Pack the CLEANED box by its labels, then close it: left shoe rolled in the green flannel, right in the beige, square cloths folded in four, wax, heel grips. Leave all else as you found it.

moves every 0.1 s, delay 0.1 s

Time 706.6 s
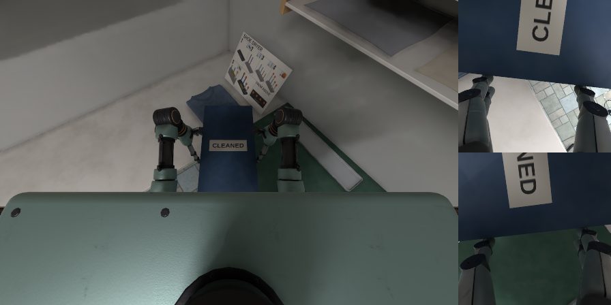C566 R536663333472596500507502600126t500426645i512574647m488574647e551623256 L464663333529596500507498400126t500575646i512426647m488426646e447623255 E500566

B493494482
Rt500504502 B493494483
B494494483
B494494484
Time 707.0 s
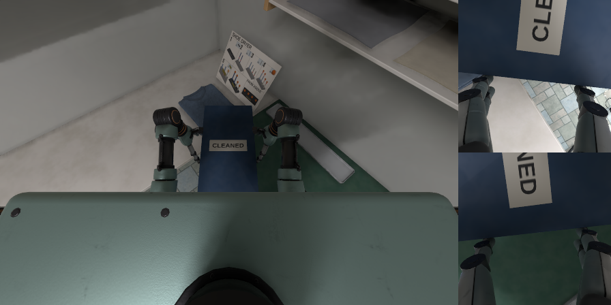C566 R536663333472596500506502600126t500426646i512574647m488574647e551623256 L464663333529596500507498400126t500575646i512426647m488426646e447623255 E500566

B494495485
B495496487
Rt500503501 B496497489
Lt500499500 B497497491
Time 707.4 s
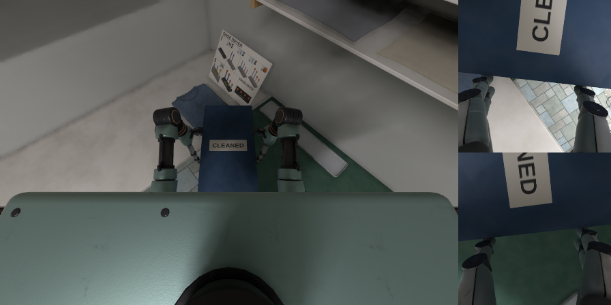C566 R536663333472596500506502600126t500426646i512574647m488574647e551623256 L464663333529596500507498400126t500575646i512426647m488426646e447623255 E500566

B498498494
Rt500502501
Li500503500 B499499499
Lt500498501 B499499497
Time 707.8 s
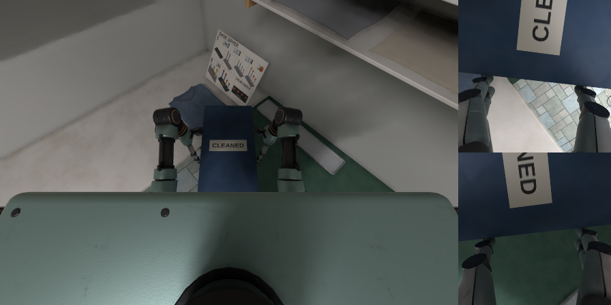C566 R536663333472596500506502600126t500426646i512574647m488574647e551623255 L464663333529596500507498400126t500575645i512426647m488426646e447623255 E500566

B498498494
Lt500497502i500502501 B497497491
Rt500502500 B495496489
Rt500501500 Lt500496501 B495495487
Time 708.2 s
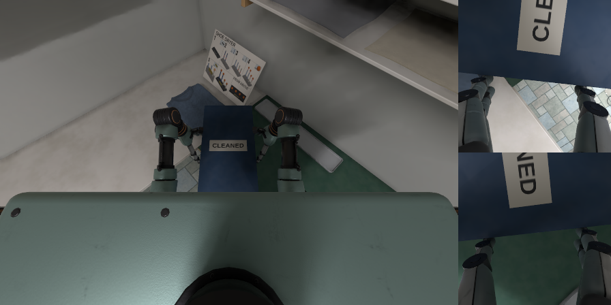C566 R536663333472596500506502600126t500426646i512574647m488574647e551623255 L464663333529596500507497400126t500575646i512426646m488426646e448623255 E500566

Lt500497501 B494495485
B494495484
Ri500496501 B493494483
B493494483
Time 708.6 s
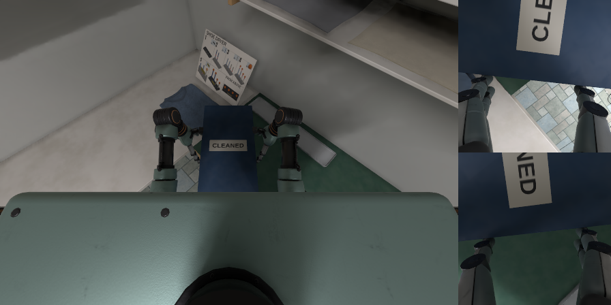C566 R536663333472596500507502600126t500425646i512574647m488574647e551623256 L464663333529596499507497400126t500575646i512426646m488426646e447623255 E500566

Li500503502 B493494483
Lt500498501 B494494483
Rt500502501 B494494484
B495495485
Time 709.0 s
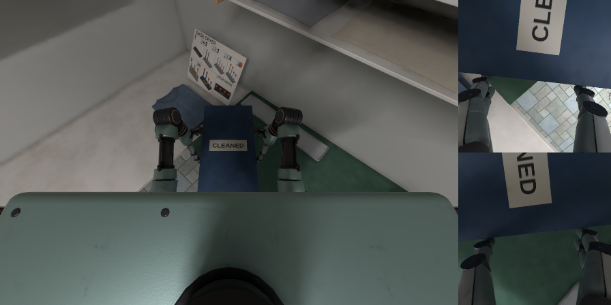C566 R536663333472596500507502600126t500425645i512574646m488574647e551623256 L464663333529596500507498400126t500575646i512426647m488426646e447623255 E500566

B495496487
Lt500498500 B496497490
B497497492
Lt500499500 B498498494
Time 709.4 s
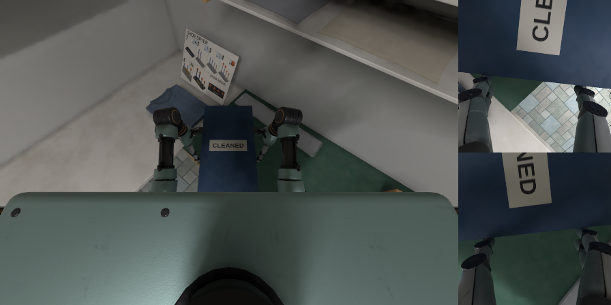C566 R536663333472596500507502600126t500425646i512574646m488574647e551623256 L464663333529596500507498400126t500575646i512426647m488426646e447623255 E500566

hold
Lt500498501 B499500498
Ri500497502 B499499497
Li500502500 B498498494
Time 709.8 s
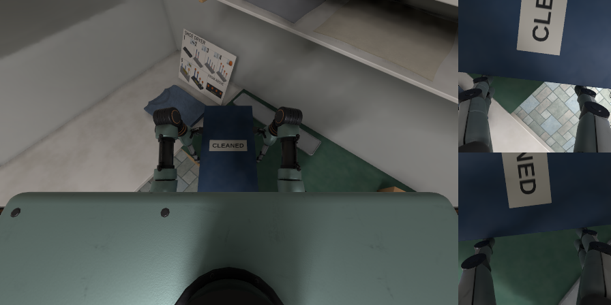C566 R536663333472596500507502600126t500425646i512574646m488574647e551623255 L464663333529596500507498400126t500575645i512426647m488426646e447623255 E500566

Lt500497501 B497497491
B496496489
Lt500497502 B495495487
Lt500496502 B494495485
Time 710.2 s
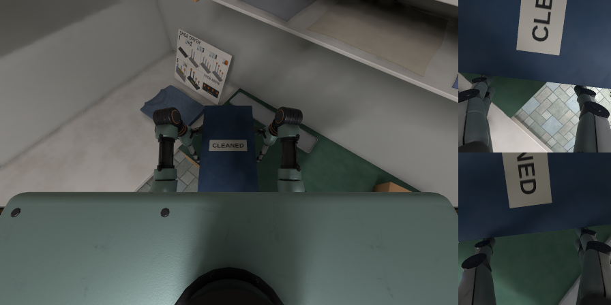C566 R536663333472596500507502600126t500426646i512574647m488574647e551623255 L464663333529596500507497400126t500575645i512426646m488426646e447623255 E500566

Ri500497501 B493494483
Rt500501500 B493494482
Lt500497501 B493494483
B494494483
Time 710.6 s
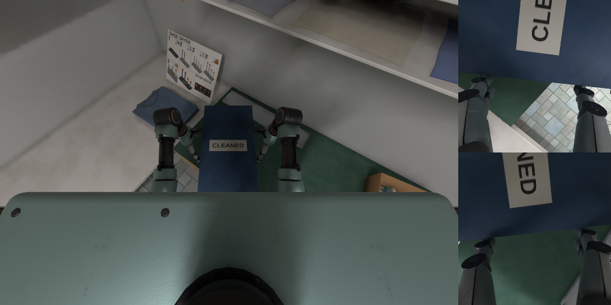C566 R536663333472596500507502600126t500426646i512574647m488574647e551623256 L464663333529596499507497400126t500574646i512426646m488426646e447623255 E500566

B494494483
Ri500496501 Lt500498501i500503502 B494495484
B494495485
Rt500502501 B495496488
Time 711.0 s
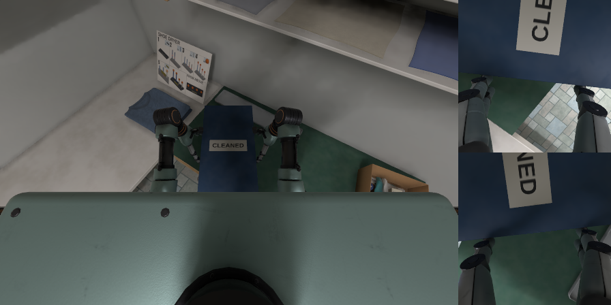C566 R536663333472596500507502600126t500425645i512574647m488574647e551623255 L464663333529596499507497400126t500574646i512426646m488426646e447623255 E500566

B496496490
Lt500498500 B497498492
Rt500503501 Lt500499500 B498498495
hold
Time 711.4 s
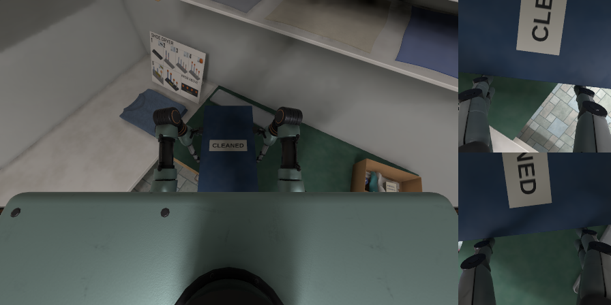C566 R536663333472596500507502600126t500425646i512574647m488574647e551623256 L464663333529596500507498400126t500575646i512426647m488426646e447623255 E500566

B500499498
B499499496
Ri500497501 Li500503500 B498498493
Rt500503502 B496497491
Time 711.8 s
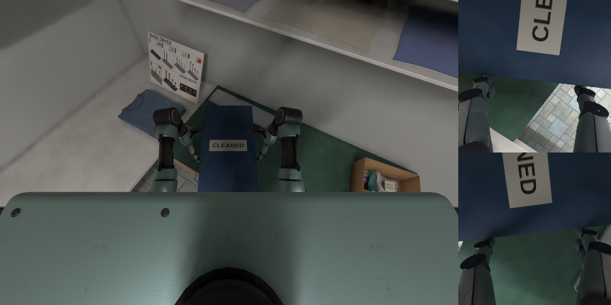C566 R536663333472596500507502600126t500426646i512574647m488574647e552623255 L464663333529596500507498400126t500575645i512426647m488426646e448623255 E500566

Rt500504502 Lt500498501 B496496489
B495495487
B494495485
Rt500503501 B493494483
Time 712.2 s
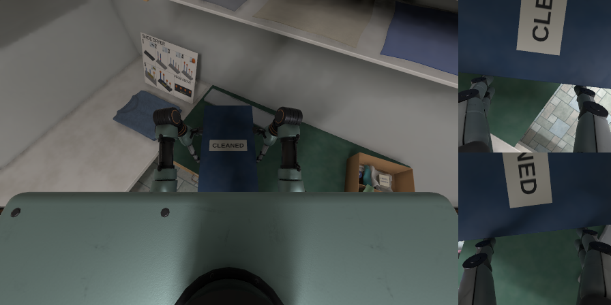C566 R536663333472596500506502600126t500426646i512574646m488574647e551623256 L464663333529596500507498400126t500575646i512426646m488426646e447623255 E500566

Rt500502501 B493494483
B494494482
Rt500501500i500496501 Li500503502 B493494482
B494494483
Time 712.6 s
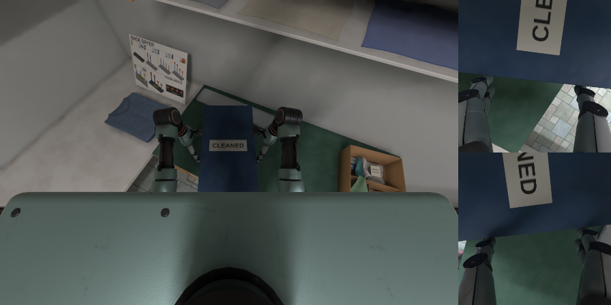C566 R536663333472596500506502600126t500426646i512574646m488574647e551623256 L464663333529596500507498400126t500575646i512426646m488426646e447623255 E500566

Rt500501500 B494495484
B495496486
B495496488
Ri500497502 B496496490
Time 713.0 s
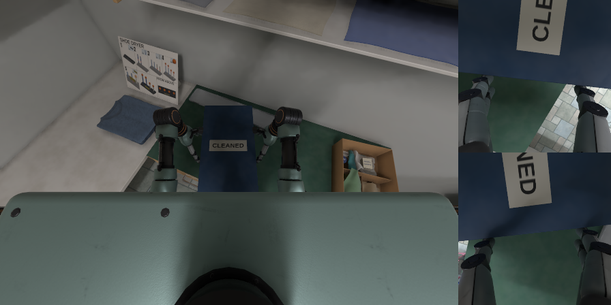C566 R536663333472596500507502600126t500425646i512574646m488574647e551623256 L464663333529596500507498400126t500575646i512426647m488426646e447623255 E500566

B497497493
B498499496
hold
B499499497
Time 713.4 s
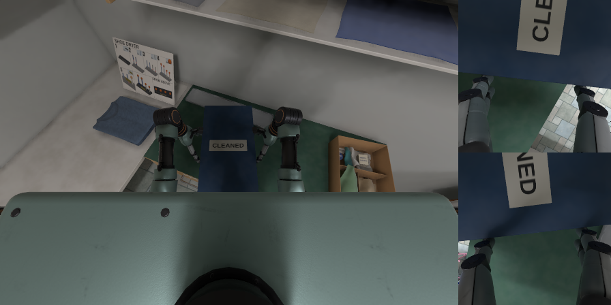C566 R535663333472596500507502600126t500425646i512574647m488574647e551623255 L463663333529596500507498400126t500575646i512426647m488426646e447623255 E500566

B498498494
B496496489
B495495486
B493493482
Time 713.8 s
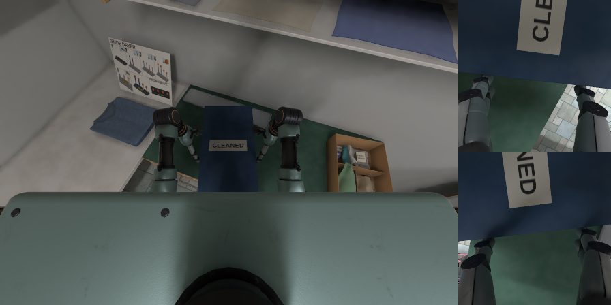C566 R536663333472596500507502600126t500425646i512574647m488574647e552623255 L464664333529596500507497400126t500575646i512426647m488426646e448623254 E500566

Ri500497501 Li500502500 B492493479
B490492475
Rt500502501 B490491473
B489490472
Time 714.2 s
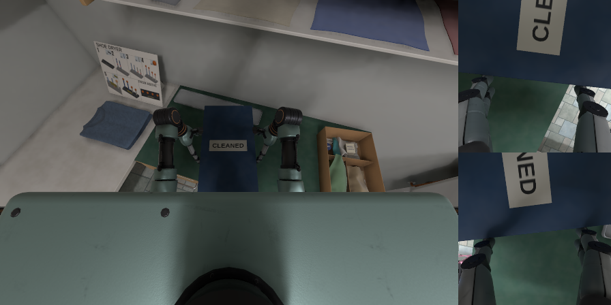C566 R536663333472596500507502600126t500425646i512574647m488574647e551623256 L464663333529596500507497400126t500575646i512426646m488426646e447623255 E500566

Li500502501 B489490472
B489491472
Lt500499500 B490491472
B490491473
